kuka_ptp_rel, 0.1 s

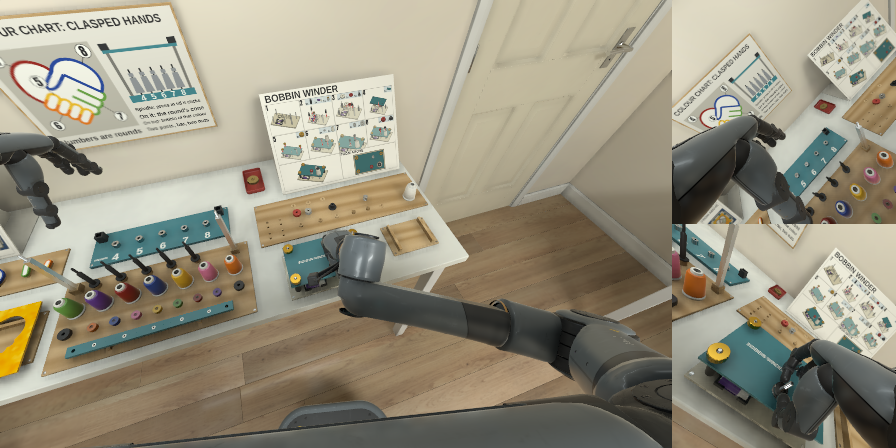R joints 22 39 -63 121 4 -75 64, 461 -33 55, 0 0 -100, 98 22 0, 6, tips 18 30 108, 25 61 109, 6 44 65, -13 42 58. L joints 3 58 22 131 59 -96 24, 480 400 324, 0 1 -100, -100 -1 0, 96, tips 17 13 122, 29 -106 123, 6 -107 125, -18 -107 121. Torso joints 703. Base. Head -5 52. Camera 125 -6 645, 61 -5 -79, -9 -100 0

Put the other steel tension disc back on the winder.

R: PTP_REL {A1 -0.02, A2 -0.03, A3 -0.06, A4 -0.14, A5 -0.07, A6 0.13, A7 0.04}
R: GRIP(0.0)
